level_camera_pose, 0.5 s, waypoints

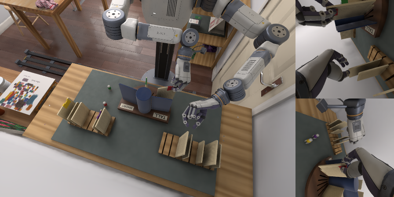R 125 601 364, -42 90 -15, 24 -5 -97, 0, tips 15 39 123, 24 54 125, 6 54 125, -10 43 56, -22 42 51. L 181 605 178, -34 50 -80, 94 8 -34, 16, tips 15 -31 124, 24 -62 126, 6 -63 125, -10 -40 66, -21 -39 60. Base. Camera 1678, -1 89 45, 100 1 0
R531650341458590485524495403000t500500500i500500500m500500500r500500500l500500500 L545651295466550420594508466016t500500500i500500500m500500500r500500500l500500500 B500500500

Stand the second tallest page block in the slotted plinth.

R528652340454587482526493404000t502516494i498492497m499492496 Lt500499500
